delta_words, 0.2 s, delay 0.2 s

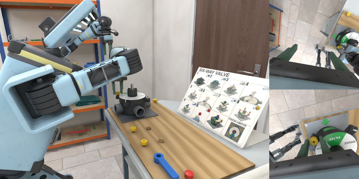R -112 311 1037, -1 100 1, 92 1 38, 35. L -190 96 1249, 0 100 0, 48 0 -88, 110. Base. Camera 442, -1 28 96, 100 3 0

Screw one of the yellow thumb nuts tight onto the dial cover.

R down 1 tipaway 1 ccw 49 tipright 1 L right 0
